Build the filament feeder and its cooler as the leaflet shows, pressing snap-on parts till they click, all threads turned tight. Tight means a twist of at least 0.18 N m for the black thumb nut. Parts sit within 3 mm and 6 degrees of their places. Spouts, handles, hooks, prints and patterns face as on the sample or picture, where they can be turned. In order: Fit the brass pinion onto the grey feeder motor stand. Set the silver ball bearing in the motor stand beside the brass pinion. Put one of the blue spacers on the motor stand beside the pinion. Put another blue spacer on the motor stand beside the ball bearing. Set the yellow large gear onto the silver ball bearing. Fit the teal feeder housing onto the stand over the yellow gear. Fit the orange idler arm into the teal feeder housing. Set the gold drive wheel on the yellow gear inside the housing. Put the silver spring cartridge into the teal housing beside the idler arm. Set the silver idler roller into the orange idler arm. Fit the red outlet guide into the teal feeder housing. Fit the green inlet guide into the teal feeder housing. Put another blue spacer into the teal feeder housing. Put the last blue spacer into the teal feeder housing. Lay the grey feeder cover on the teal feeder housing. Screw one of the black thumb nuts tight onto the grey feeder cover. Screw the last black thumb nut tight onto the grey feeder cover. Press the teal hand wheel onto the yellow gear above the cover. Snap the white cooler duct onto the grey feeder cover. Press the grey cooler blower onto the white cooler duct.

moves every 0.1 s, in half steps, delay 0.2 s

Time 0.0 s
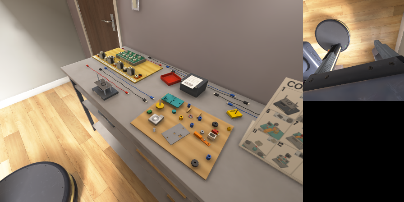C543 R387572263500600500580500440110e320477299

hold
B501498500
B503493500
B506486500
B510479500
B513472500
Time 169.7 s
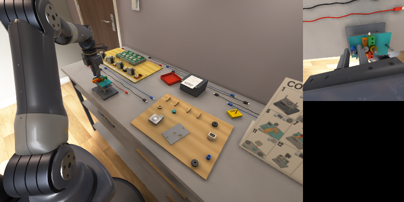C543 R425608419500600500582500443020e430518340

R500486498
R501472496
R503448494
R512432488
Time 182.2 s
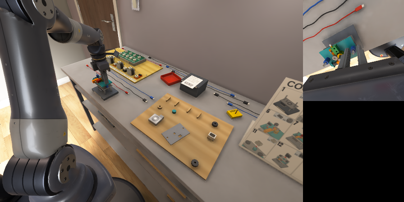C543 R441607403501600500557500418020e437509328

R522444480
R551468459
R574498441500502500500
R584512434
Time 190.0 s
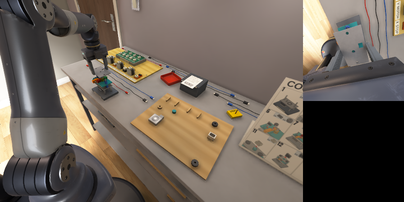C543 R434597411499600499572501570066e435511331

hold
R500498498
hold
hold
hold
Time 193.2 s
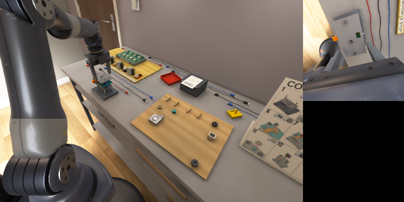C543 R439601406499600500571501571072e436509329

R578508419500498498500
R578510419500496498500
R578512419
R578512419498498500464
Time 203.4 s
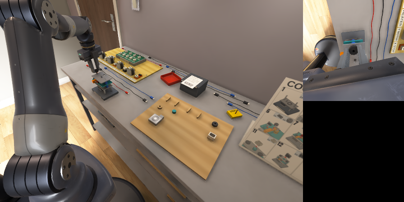C543 R425600419500600500557500582023e431516338

R500510498
hold
hold
R500502498500542500500
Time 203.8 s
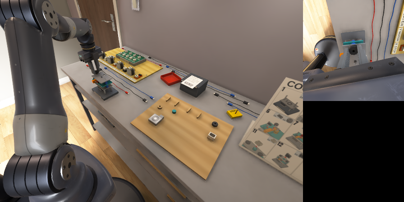C543 R425602419500600500557500582023e431517339

R500502498500584502500
R500502498500600502500
R500502498500602502500
R500502498500602502500
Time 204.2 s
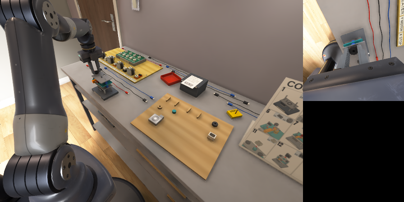C543 R425602419500600500579500561023e431517339

R500502498500602502500
R500502498500602502500
R500502498500602502500
R500502498500602500500
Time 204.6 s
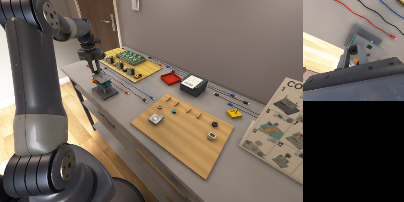C543 R425602419500600500599500489023e431517339

R500502498500602500500
R500502498502602502500
R500502498502602502500
R500502498500600502500
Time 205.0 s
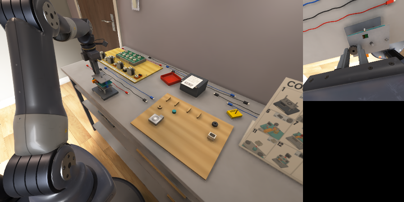C543 R425602419500600500564500423023e431517339

R498502498500604500500
R498502498500602500500
R500502498500602502500
R500502498502604502500
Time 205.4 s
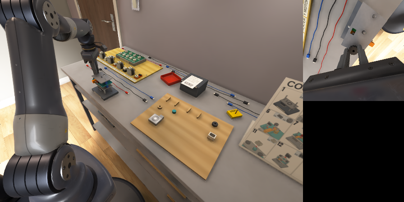C543 R425602419500600500493500400023e431517339

R500502500500602500500
R500502500500602500500
R500502500500594500510
R500502498502560500508
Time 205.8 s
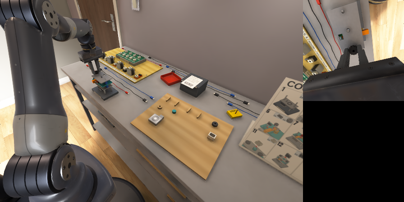C543 R425602419500600500425500434023e431517339

R500500498502522500500
hold
R500498498500492500500
R500498498500454500500
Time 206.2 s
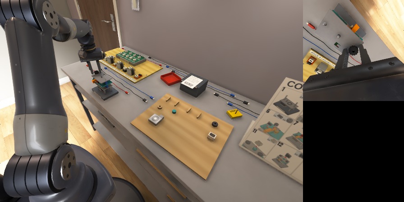C543 R425603419500600501404500473031e431517339

R500498498500412500500
R500498498500396500500
R500498498500392500500
R500498498500390500500
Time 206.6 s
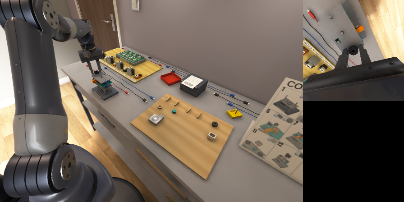C543 R425603419500600500418500442031e431517339

R502498498500390500500
R502498498500394500500
R500498498500392500500
R501498496500390500500
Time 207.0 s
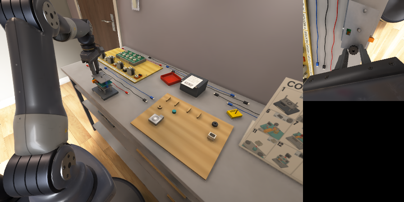C543 R425603419500600500487500401031e431517339

R501498496502392500500
R500498498502392500500
R500498498500390498500
R500498498500392498500
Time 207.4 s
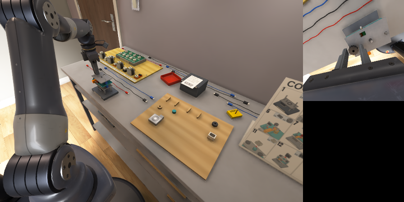C543 R425603419499600500564500423031e431517339

R500498498500392500500
R500498498500392500500
R500500498500392500500
R500498498500392500500
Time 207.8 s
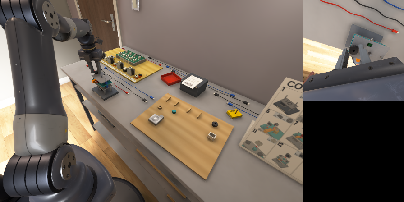C543 R425602419500600500600500496031e431517339

R502498498500392498500
R503498496500392498500
R501498496500392500500
R500498498500392500500
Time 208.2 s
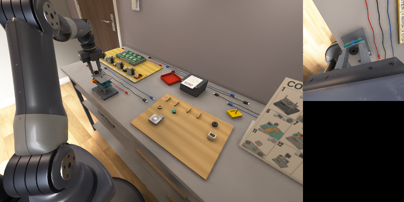C543 R425602419500600500571500570031e431517339

R500498498500392500500
R500498498500392500500
R500498498502392500500
R500498498502390500500
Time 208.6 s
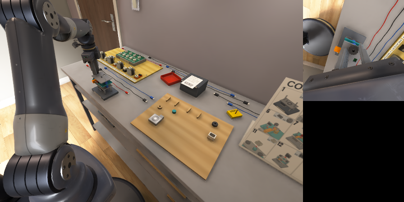C543 R425602419500600500496500600031e431517339

R500498498500390500500
R500498498500392498500
R500498498500398498500
R500498498500436500500
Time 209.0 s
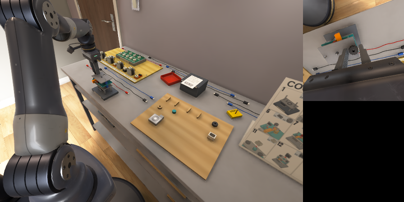C543 R425602419500600500424500565031e431517339

hold
hold
R500498498502500500488
hold
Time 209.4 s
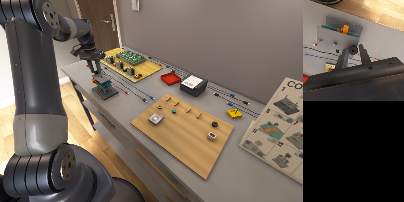C543 R425602419500600500402500522031e431517339

hold
hold
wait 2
R500498498500546500500
R500498498500592502500
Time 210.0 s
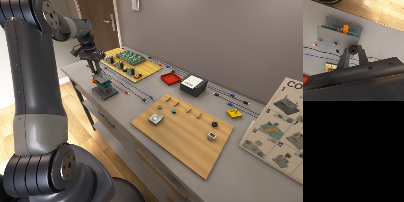C543 R425602419500600501402500522024e431516339

R501498496500606502500
R500498498500608500500
R500498498500610500500
R500498498500608502500
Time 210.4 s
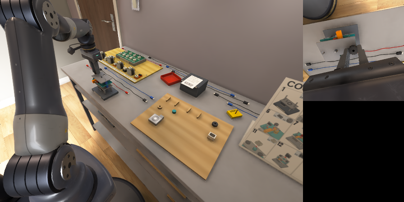C543 R425602419500600500428500569023e431517339

R500498498500608502500
R500498498500610500500
R500498498500610500500
R500498498502608502500
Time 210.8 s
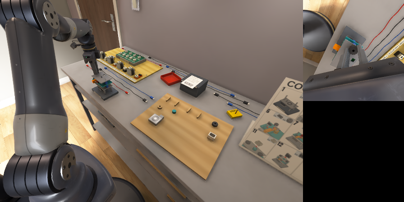C543 R425602419500600500502500600023e431517339

R500498498502608502500
R500498498500610500500
R500498498500608500500
R500498498500608502500
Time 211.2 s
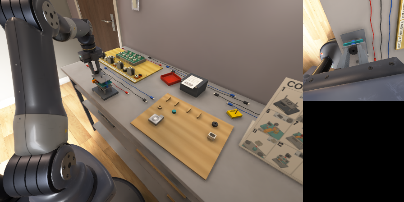C543 R425602419500600500575500566023e431517339

R500500498500608502500
R500500498500608500500
R500500498500608500500
R500500498500610502500
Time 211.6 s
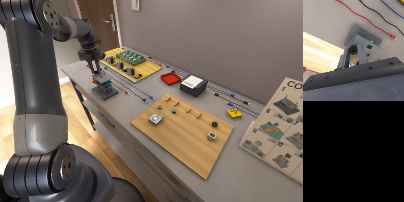C543 R425602419500600500599500489023e431517339

R500500498500608502500
R502500498500608500500
R502500498500610500500
R502500498500610500500
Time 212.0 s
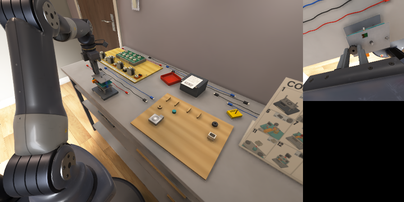C543 R425603419499600499560500420023e431517339

R502500498500608500500
R502500498500608500500
R502500498500608500500
R502500498500610500500
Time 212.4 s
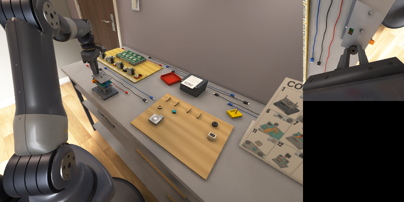C543 R425603419499600500481500402023e431517339

R500500498500610500500
R500500498500602500510
R500500498500564500507
R500498498
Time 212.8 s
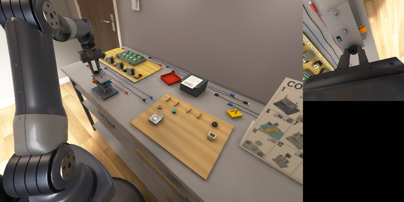C543 R425603419500600500415500447023e431517339

R500498498500504500500
R500498498500494500500
R500498498502454500500
R500498498502412500500
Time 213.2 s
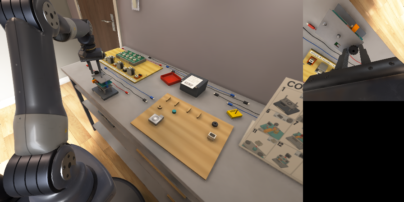C543 R425603419500600500403500474030e431517339

R500498498500394500500
R500498498500390500500
R500498498500390500500
R503498496500392500500
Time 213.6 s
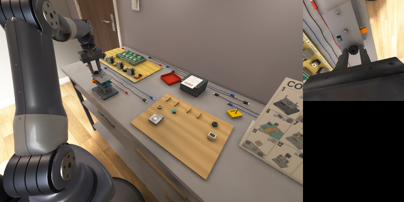C543 R425603419500600500431500427030e431517339

R503498496500392500500
R500498498500390500500
R500498498502390498500
R500498498502392498500
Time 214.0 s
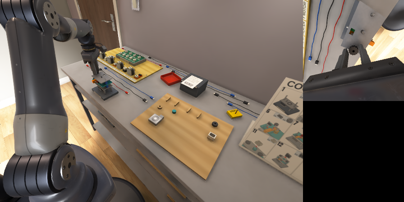C543 R425603419499600500507500400030e431517339

R500498498500392500500
R500500498500390500500
R500498498500392500500
R500498498500392500500
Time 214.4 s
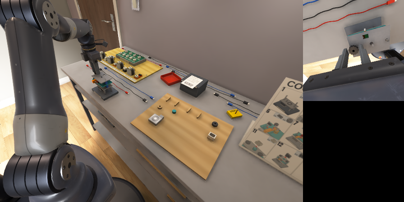C543 R425603419500600500579500438030e431517339

R500498498500392498500
R501498496500390498500
R501498496500390500500
R502498498500390500500
